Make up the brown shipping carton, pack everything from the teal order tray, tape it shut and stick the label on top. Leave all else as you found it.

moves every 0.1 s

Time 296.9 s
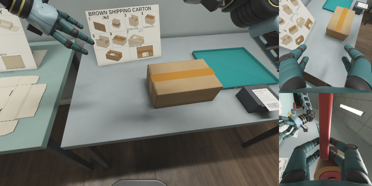C551 R507507334405477519519404478015t519483631i519514630m481513629r481482631e607563284 L453553351557574535551500414094t519555631i519445631m481445631r481554632e382537271 E500552

R562563508505519438500
R563564510504520439500
R562563510504520439500
R560563510504520439500
R558563509504519439500
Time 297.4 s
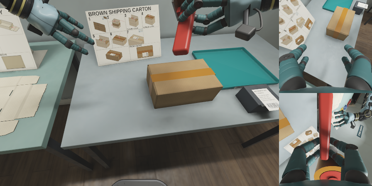C551 R531535338424549542439423479015t519484631i519514630m481513630r481482631e620545268 L453553351557574535552500414094t519555631i519445631m481445631r481554632e382537271 E500552

R556563509505519439500m500462473r500546463
R554562508505519441500
R550558507505518444500
R541548505504515453500
R530535504504511464500m500460471
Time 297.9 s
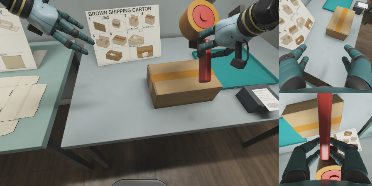C551 R552559342486582556401485496014t519484631i519515630m481514630r481483631e619542269 L453553351557574535552500414094t519555631i519445631m481445631r481554632e382537271 E500552

R518521502503506477500
hold
hold
hold
hold
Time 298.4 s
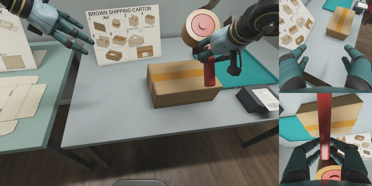C551 R556563342500582557400501500014t519484631i519515630m481514631r481483630e617542272 L453553351557574535552500414094t519555631i519445631m481445631r481554632e382537271 E500552

hold
B501498500
B503492501
B505484503
B508475504
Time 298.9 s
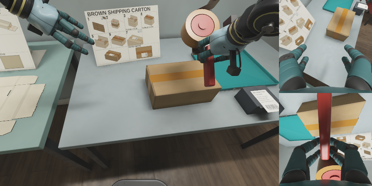C551 R556563342500582557400501499014t519484631i519515630m481515631r481484630e617542272 L454553351558574535552500414094t519555631i519445631m481445631r481554632e382537271 E500552

B511467505
B514459507
R502499499501500501500 B517452508
B519446509
B520441509
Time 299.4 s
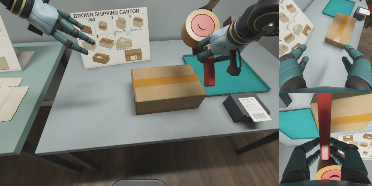C551 R556564342500582557400500499014t519484631i519515630m481515631r481484630e615542271 L454553351558574535552500414094t519555631i519445631m481445631r481554632e380537270 E500552

B522437510
B523433511
B524432511
B524431511
R500498498 B524432511
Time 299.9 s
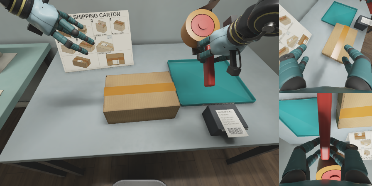C551 R556564342500582557400500499014t519484631i519515630m481515631r481484630e614542270 L453553351557574535552500414094t519555631i519445631m481445631r481554632e378537270 E500552

B523434511
B522437510
B520440510
B518445509
B517451508
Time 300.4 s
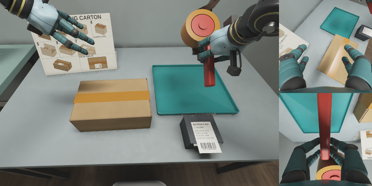C551 R556564342500582557400500499014t519484631i519515630m481515631r481484630e614542271 L453553351557574535552500414094t519555631i519445631m481445631r481554632e379537270 E500552

B515458507
B512466506
B508474504
B506483502
B503492501
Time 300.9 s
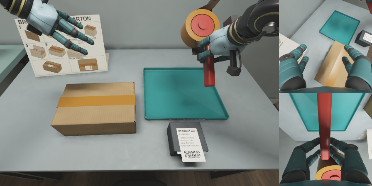C551 R555564342500582557400500499014t519484631i519515630m481515631r481484630e616542272 L453553351557574535552500414094t519555631i519445631m481445631r481554632e381537270 E500552

hold
hold
hold
hold
hold
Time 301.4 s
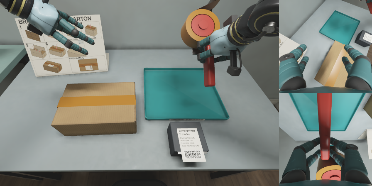C551 R556563342500582557400500499014t519484631i519515630m481515631r481484630e617542272 L454553351557574535552500414094t519555631i519445631m481445631r481554632e382537271 E500552

hold
hold
R510505503497499499500
R523513509493499497500
R542525517487497496500i500458469m500459470r500545463
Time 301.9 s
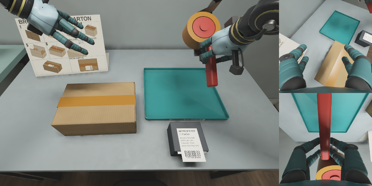C551 R560566344501585553400502499015t519484631i519515630m481515631r481484630e618543272 L454553351557574535552500414094t519555631i519445631m481445631r481554632e382537271 E500552

R556534522482497495500
R568541522480496495500
R574544518479496496500
R577545512481495497500
R579544507482495499500m500458468
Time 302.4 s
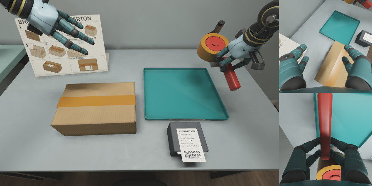C551 R586583351503596527401506491015t519484630i519515630m481515631r481484630e619547270 L453553351557574535552500414094t519555631i519445631m481445631r481554632e382537271 E500552

R581543500484496500500
R582541494486496500500
R583539488488496500500
R583537482489497501500
R582535477491497501500e503504493 Le501501502
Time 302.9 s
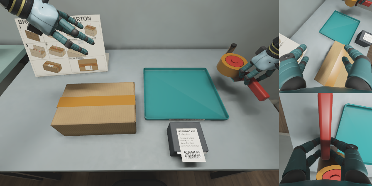C551 R618600348501600507401502485015t519484630i519515631m481515631r481484630e620551268 L453553351557574535552500414094t519555631i519445631m481445631r481554632e382537271 E500552

R577535473492498501500
R561541477495498500500
R543548482497499500500
R523552489
R511550494
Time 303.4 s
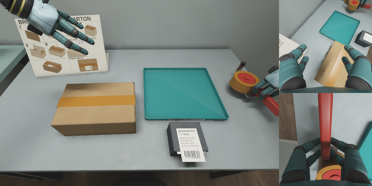C551 R638618341499600500401499483015t519484630i519515631m481515631r481484630e620554267 L453553351557574535552500414094t519555631i519445631m481445631r481554632e382537271 E500552

R503541497
R500532499501500499500t500522489i500465478m500465478r500537475 L500500498499499500500t500494500i500506500m500505500r500496499
R499519499t500508497i500487495m500487495r500514494 L504505497496494501500
R498507499t500499500i500501500m500501500r500499500 L510511496491488501500t500490500i500511500m500511500r500491499
R498489499t500497500i500503500m500503500r500497500 L519519495484480502500t500488500i500513500m500512500r500488500
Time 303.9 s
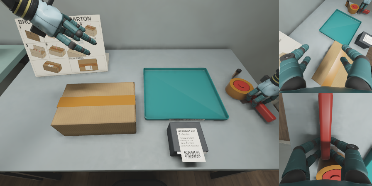C551 R638628341500600500401500483019t519483631i519518631m481517631r481482631e619558268 L455555350554577535558496418077t519546631i519452631m481452631r481548631e382536272 E500552

R499471499t500499500i500500499m500500499r500499500 L526525495478472503500t500488500i500513500m500512500r500487500
R499448499t500498500i500501500m500501500r500499500 L530530494476466504500t500488500i500513500m500512500r500487500e522483524
R498431499500498501500t500495500i500506500m500507500r500495500 L531531493476463504500t500488500i500512500m500512500r500488500
R490423501503489502500t500493500i500508500m500509500r500494500 L530531492479460505500t500488500i500512500m500512500r500488500
R481423501506478503500t500498500i500503500m500503500r500498500 L529530492482458505500t500493500i500511500m500512500r500488500
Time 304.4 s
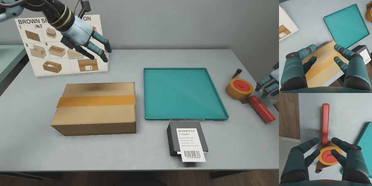C551 R637607341499600502403500478031t519476631i519524631m481524631r481477631e621553265 L467567348535589529588479457040t519527631i519471631m481469631r481530631e390531280 E500552

R470432502510466505500 L528529492486456505500t500495500i500505500m500505500r500495500
R463442502513457505500t500499500i500499500m500499500r500501500 L528528492489455504500t500497500i500505500m500505500r500495500
R458450500515452505500t500504499i500493498m500493498r500507498 L528526492493455503500t500497499i500505499m500505499r500496499e536482521
R456454497517450504500t500499500i500499500m500499500r500501500 L527525492497454503500t500491497i500515496m500515496r500485496
R454456492517449503500t500504499i500493498m500493498r500507498 L526523491501454502500t500497499i500504499m500504499r500496499
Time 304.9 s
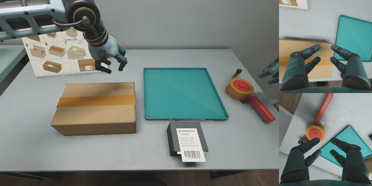C551 R624587342490598516426503433025t519478630i519520630m481520630r481480630e623549259 L476577346514594530598482511025t519521630i519480630m481479630r481521630e403524289 E500552

R454457489518449501500t500500501i500502501m500502501r500498501 L526522491504454500500t500502501i500497501m500498501r500502501
R453458484519449500500t500500501r500497501 L526520490507454498500
R453460481519449499500 L526519490510455496500
R453462477520450498500 L526517490513456494500
R453463474520450497500 L527515489516458491500e544491509
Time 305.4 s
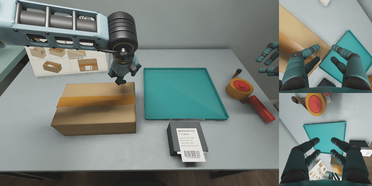C551 R605570336474592529490527404027t519478631i519522631m481522631r481478631e626547250 L487586343492590542569475568029t519523631i519477631m481477631r481522631e419520295 E500552

R453466470521450496500 L527513489519459488500
R453469467521451494500 L528512488521461486500
R453472464522451493500 L528511487522463483500
R453475462522451493500 L529510486523465480500
R454478460522452493500 L529508485523467478500
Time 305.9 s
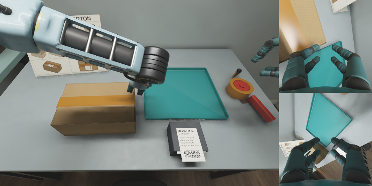C551 R588559326463587534545549425027t519478631i519522631m481522631r481478631e627547241 L497590339483580558526447581030t519523631i519477631m481477631r481523631e436517298 E500552

R457481460521455493500 L528507485523470477500
R464486465519462493500 L525506487521476479500
R472490472515470495500e501503488 L519504489517481483500
R482494482509481497500 L512503493
L505501496505494494500
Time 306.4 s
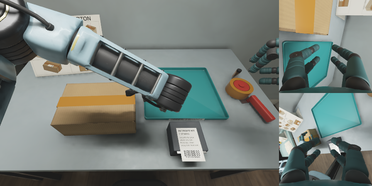C551 R575553313454582534577556469027t519478631i519522631m481522631r481478631e627547235 L507592335481567571485426566030t519523631i519477631m481477631r481523631e449520299 E500552

hold
R497499498
R498499498500499500500
hold
R499499499
B494498496
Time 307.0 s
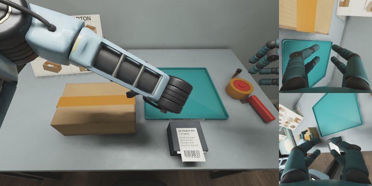C551 R574553312453582533578556472027t519478631i519522631m481522631r481478631e627547235 L507592335481567572483426565030t519523631i519477631m481477631r481523631e449520299 E500552

B482495490
B469492483
B458489477
B448487471
R499499498 B441486467
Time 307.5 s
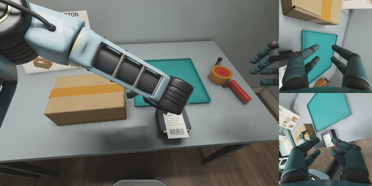C551 R574553312453582533578556472027t519478631i519522631m481522631r481478631e625547238 L507592334481567572483426565030t519523631i519477631m481477631r481523631e448520300 E500552

L499500500 B438485465
B437484464
B438485465
B443486468
B450488472
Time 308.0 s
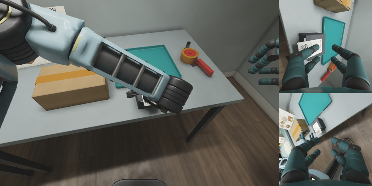C551 R574553313453582533578556472027t519478631i519522631m481522631r481478631e625548240 L507592336481567572483426565030t519523631i519477631m481477631r481523631e447520302 E500552

B460490478
B471493484
B484496491
hold
hold
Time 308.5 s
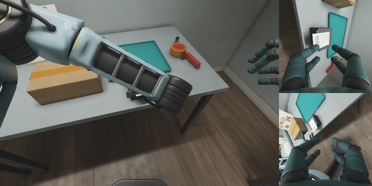C551 R574553313453582533578556472027t519478631i519522631m481522631r481478631e626547236 L507592336481567572483426565030t519523631i519477631m481477631r481523631e449520299 E500552

hold
hold
hold
hold
hold
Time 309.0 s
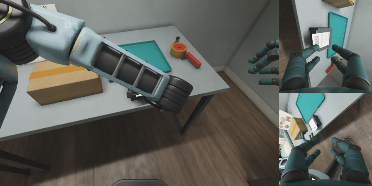C551 R574553312453582533578556472027t519478631i519522631m481522631r481478631e627547235 L507592335481567572483426565030t519523631i519477631m481477631r481523631e449520299 E500552

hold
hold
hold
hold
L500511497
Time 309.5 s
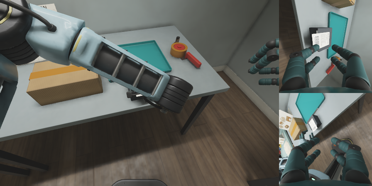C551 R574553312453582533578556472027t519478631i519522631m481522631r481478631e627547235 L507592335481567572483426565030t519523631i519477631m481477631r481523631e450520299 E500552

L500523496
L500538495500501500500
L500548496
L499550500
L497546506
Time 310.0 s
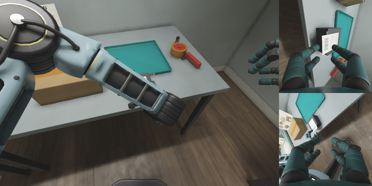C551 R574553313453582533578556472027t519478631i519522631m481522631r481478631e627547235 L507606334481567572483426565030t519523631i519477631m481477631r481523631e454527301 E500552

L495534514
L493522522
L492512525
L492506525e495503502
L494503518
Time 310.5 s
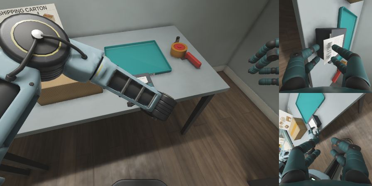C551 R574553312453582533578556472027t519478631i519522631m481522631r481478631e627547235 L505616343481567572484426565030t519523631i519477631m481477631r481523631e454533303 E500552

Lt500495500i500505500m500505500r500495500
hold
Lt500495500i500505500m500505500
Lt500495500i500505500m500505500r500495500
L499499499t500495500i500505500m500505500r500495500
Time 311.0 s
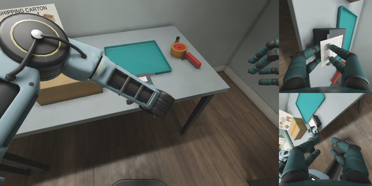C551 R574553312453582533578556472027t519478631i519522631m481522631r481478631e627547235 L505616345481567572483426565016t519516631i519483631m481483631r481517631e454533303 E500552

Lt500495500i500505500m500505500
Lt500495500i500505500m500505500r500495500
Lt500495500i500505500m500505500r500495500
Lt500495500i500505500m500505500r500495500
Lt500495500i500505500m500505500r500495500
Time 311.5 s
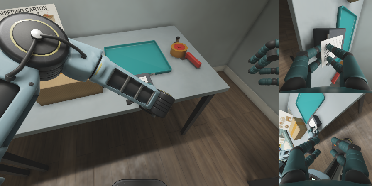C551 R574553312453582533578556472027t519478631i519522631m481522631r481478631e627547235 L505616345481567572483426565003t519510631i519490631m481490631r481510631e453533303 E500552

Lt500501500i500501500m500505500r500500501
Lt500497498i500504498m500504498r500496498
L499499498t500495498i500506497m500506497r500493497
L500493493t500494498m500504498
L502485486t500495498
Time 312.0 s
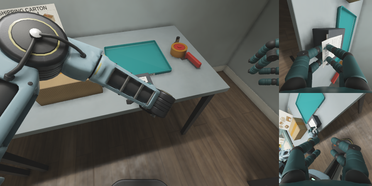C551 R574553312453582533578556472027t519478631i519522631m481522631r481478631e627547234 L505615344481567572484426565000t519508631i519493630m481493631r481509631e453533302 E500552

L504474478m500503498r500494497
L506462472
L507455471500501500500t500498499m500504498
L507453471497503501500r500497499
L505458475489508504500
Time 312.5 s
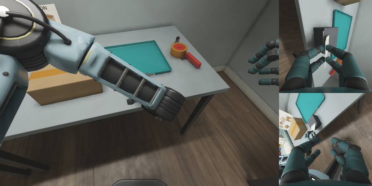C551 R574553313453582533578556472027t519478631i519522631m481522631r481478631e627547235 L507601334483568571485427566000t519507630i519493630m481493630r481507630e452525300 E500552

L504466480480514507500
L501478487474521509500
R497499501499501500500 L500486494471526509500
R492500509496504503500 L498491500470530506500
R484502520491508507500 L496493503471532503500
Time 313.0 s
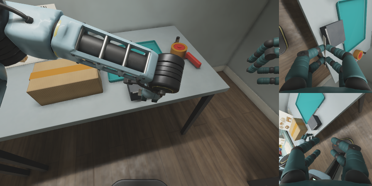C551 R573553314452582532576557469027t519478631i519522631m481522631r481478631e627547236 L508594330492588547516454587000t519507630i519493630m481494630r481507630e441522300 E500552

R474505534484513512500 L494491506474534499500
R464508545479517514500 L492490508477536495500
R456513551475520515500 L489488511480538491500
R451517552474521514500 L485486514483538488500
R447521549473522512500 L481485516488539484500
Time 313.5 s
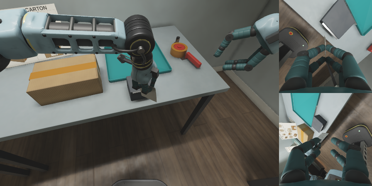C551 R559558331443580519555554437027t519478631i519522631m481522631r481478631e624546257 L505590333516597517555477580000t519507630i519493630m481494630r481507630e425529301 E500552

R445524545473522509500 L478483518493538481500
R442527541473522507500e468500559 L473482521498537478500
R440530537474521505500e464500556 L469481524503536477500
R439532533475521503500e462499550 L463480526508535475500
R438534529476521501500e459502547 L458479528513533474500
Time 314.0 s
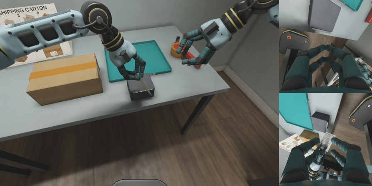C551 R537569347440580506529529409027t519478631i519522631m481522631r481478631e612545280 L496582341548588501578457546000t519507630i519493630m481494630r481507630e409540297 E500552

R438535524477522500500 L452480529518530474500
R440535520478521498500 L449480529522526475500
R448531515481518498500 L453483525522520479500
R459525510486514498500 L462486519519515483500
R474516505491509499500 L476491512512510489500
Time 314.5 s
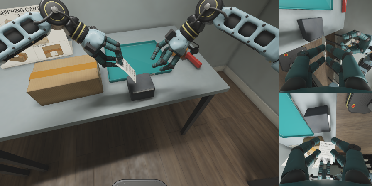C551 R517581354443582498507502400027t519478631i519522631m481522631r481478631e597547294 L479575352572569503569428507000t519507630i519493630m481494630r481507630e396550289 E500552

R487508502496505499500 Li500502499m500503499r500496498
L497498501503502498500
hold
hold
hold
hold
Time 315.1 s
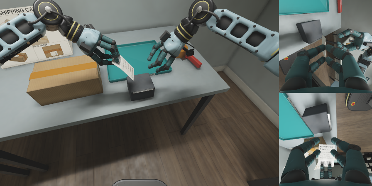C551 R514583355443582498504500400027t519478631i519522631m481522631r481478631e593548296 L477574353574567503567426502000t519507630i519493630m481493630r481507630e395552288 E500552

hold
R501500499
R502500498 L502499499
hold
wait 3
R500499499 Lm500504498
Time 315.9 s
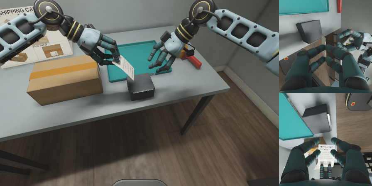C551 R515583354443582498504500400027t519478631i519522631m481522631r481478631e594548296 L477574353574567503567426502000t519507630i519493630m481493630r481507630e395552288 E500552

B505505504
B513513511
B522524519
B530532526
B537540532
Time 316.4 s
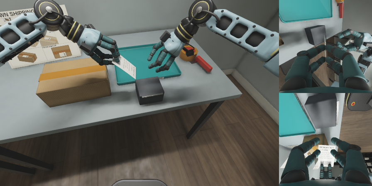C551 R514583355443582498504500400027t519478631i519522631m481522631r481478631e592548297 L477574354574567503567426502000t519507630i519493630m481494630r481507630e394552289 E500552

B542545536
B544547539
B544547539
B542546537
L500499497 B538542533
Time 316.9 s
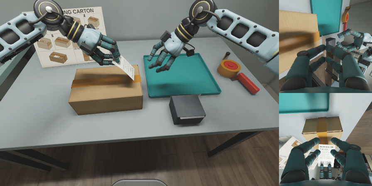C552 R515583354443582498504500400027t519478631i519522631m481522631r481478631e594548296 L478574353574567503567426502000t519507630i519493630m481494630r481507630e395552288 E500552

B532535529
B524526522
B516517514
hold
hold
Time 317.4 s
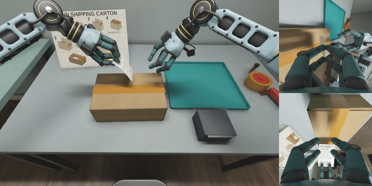C552 R515583354443582498504500400027t519478631i519522631m481522631r481478631e595548295 L478574352575567503567425502000t519507630i519493630m481494630r481507630e396551287 E500552

hold
hold
hold
hold
hold
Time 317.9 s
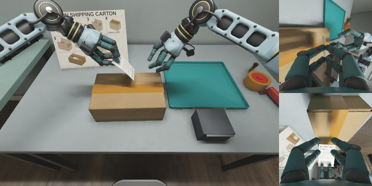C551 R515583354443582498504500400027t519478631i519522631m481522631r481478631e594548296 L477574353574567503567426502000t519507630i519493630m481494630r481507630e395552288 E500552

hold
hold
Lr500496498
hold
hold
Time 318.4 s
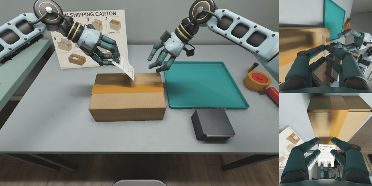C551 R515583354443582498504500400027t519478631i519522631m481522631r481478631e594548296 L477574353574567503567426502000t519507630i519493630m481494630r481507630e395552288 E500552

hold
L510509500
L519519502500501500500
L524529503
L522534504
